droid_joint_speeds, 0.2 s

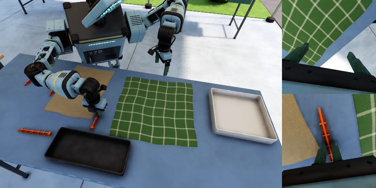R joints 123 23 -83 77 88 -96 -92, 599 -121 17, 0 0 -100, 55 83 0, 16. L joints 0 136 42 105 126 -80 -49, 482 287 149, 0 0 -100, -100 0 0, 110. Torso joints 318. Base. Camera 1120 -78 750, -60 23 -76, 33 94 3

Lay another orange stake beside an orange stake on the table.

[0.12, -0.02, 0.08, -0.03, 0.07, -0.14, 0.00, 0.91, 0.01, 0.00, 0.00, 0.01, 0.00, 0.00, 0.00, 0.00, 0.000, 0.000, 0.000, 0.00]
